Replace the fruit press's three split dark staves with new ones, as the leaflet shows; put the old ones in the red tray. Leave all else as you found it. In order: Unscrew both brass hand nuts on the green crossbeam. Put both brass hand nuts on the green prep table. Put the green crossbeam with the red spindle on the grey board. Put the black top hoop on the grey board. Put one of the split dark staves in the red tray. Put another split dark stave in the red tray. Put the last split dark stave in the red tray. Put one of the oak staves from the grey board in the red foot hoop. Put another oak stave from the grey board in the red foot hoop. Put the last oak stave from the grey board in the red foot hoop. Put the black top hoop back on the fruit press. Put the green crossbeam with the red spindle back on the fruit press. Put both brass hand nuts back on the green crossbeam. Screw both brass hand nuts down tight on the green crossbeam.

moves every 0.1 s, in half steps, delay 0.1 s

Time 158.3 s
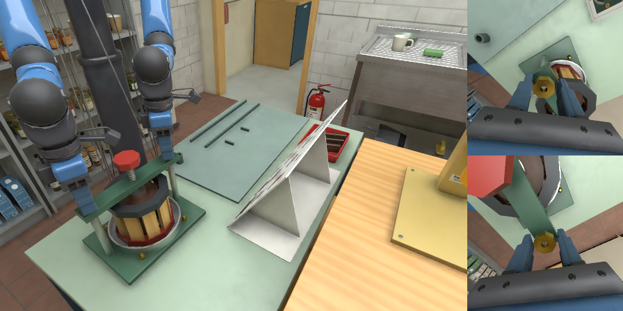C537 R425603350500600500567500425042e381552417 L458603396500600500532500405042e444557473

R498498501500398500500 L498500501500398500500
R500498500500398500500 L500498500500398500500
R500500500500398500500 L500498500500398500500
R500500500500398500500 L500498500500400500500
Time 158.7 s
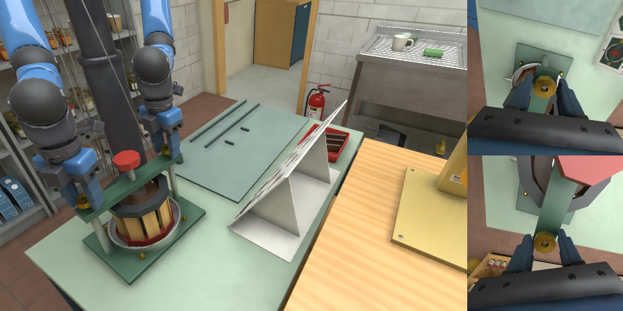C537 R425603350500600499600500494042e381552417 L458603396500600500590500456042e444557474

R500500500501400502500 L500500500500400500500
R500498500501400502500 L500500500500398500500
R499498503500398500500 L498500501500398500500
R498498501500398500500 L498498501500398500500
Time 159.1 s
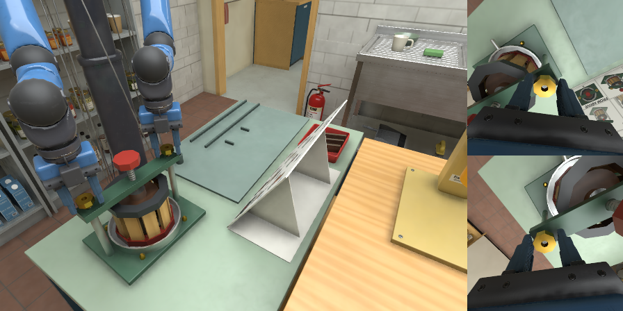C537 R425603350500600500575500566042e381552417 L458603396500600500595500533042e444557474

R500500500500400500500 L500498500500400500500
R500500500500400500500 L500500500500400500500
R500500500500398500500 L501500502500398500500
R500498500500398500500 L501500502500398500500
